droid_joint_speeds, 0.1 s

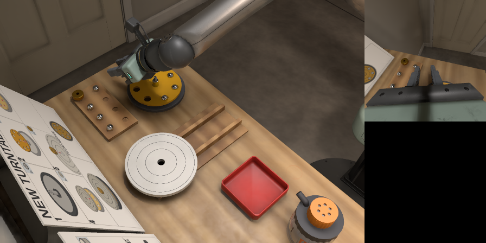R joints 65 50 40 83 -100 43 -84, 555 -560 904, 28 -74 -61, -94 -35 0, 27. Torso joints 420. Base. Camera 894 94 1622, -39 -46 -80, -76 65 0

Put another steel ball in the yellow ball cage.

[-0.32, 0.48, -0.03, -0.85, 0.09, 0.09, -0.41, 0.75, -0.002, 0.000, 0.000, 0.00]
